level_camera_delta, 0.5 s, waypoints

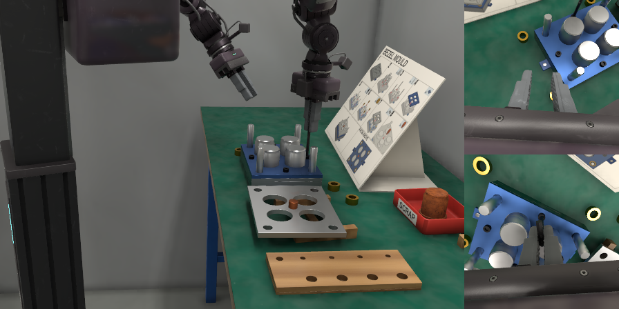R 200 368 1164, -1 100 -1, 62 0 -79, 6. L 59 332 1307, 58 76 -28, -44 0 -90, 25. Base. Camera 488, 1 36 93, 100 -4 0

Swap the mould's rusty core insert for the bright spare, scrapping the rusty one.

R500504499500519500494 L500500500 B500500500
